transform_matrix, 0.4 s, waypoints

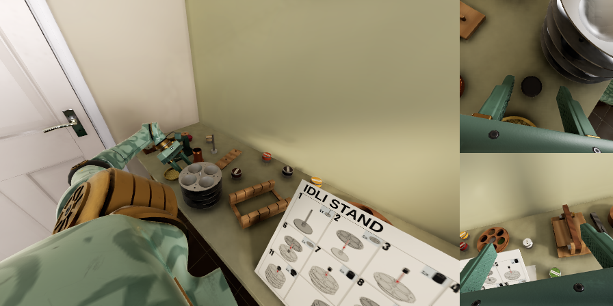R 440 -295 455, 85 18 -50, 22 -98 1, 110. L 245 653 80, 41 -46 -79, -74 -67 0, 56. Base. Head 59 34. Camera 134 76 537, 43 70 -56, 85 -52 0
right matrix: 0.486 0.216 0.847 0.440 0.113 -0.976 0.185 -0.295 0.867 0.006 -0.499 0.455; gripper: 0.110
left matrix: 0.530 -0.740 0.414 0.245 -0.583 -0.673 -0.456 0.653 0.616 0.000 -0.788 0.080; gripper: 0.056
base: 0.000 0.000 0.000
head: 1.022 0.599

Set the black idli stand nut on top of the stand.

right matrix: 0.486 0.216 0.847 0.440 0.113 -0.976 0.185 -0.296 0.867 0.006 -0.498 0.455
left matrix: 0.532 -0.738 0.414 0.247 -0.584 -0.675 -0.452 0.652 0.613 -0.001 -0.790 0.069
head: 1.021 0.598
